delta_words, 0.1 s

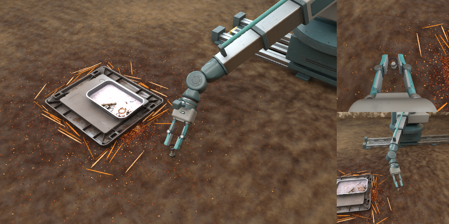R -16 835 721, -40 59 -70, -87 0 49, 25. Camera 898, -3 69 72, 100 4 0

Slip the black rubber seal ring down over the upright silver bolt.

R down 17 away 2 tipaway 0 close 6
